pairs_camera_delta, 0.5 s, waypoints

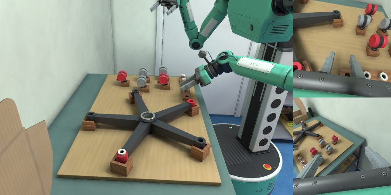R 78 -501 1325, -62 70 -35, -74 -38 55, 110. L 164 -52 1026, -81 46 37, 13 -47 87, 37. Base. Camera 537, 1 -88 -48

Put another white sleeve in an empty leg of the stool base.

R: position x=+0 y=+0 z=+0 | L: position x=+41 y=-28 z=+70 rotation rx=+0.0 ry=+6.9 rz=+3.3 | base forward=+0 left=+0 turn_left=+0.0
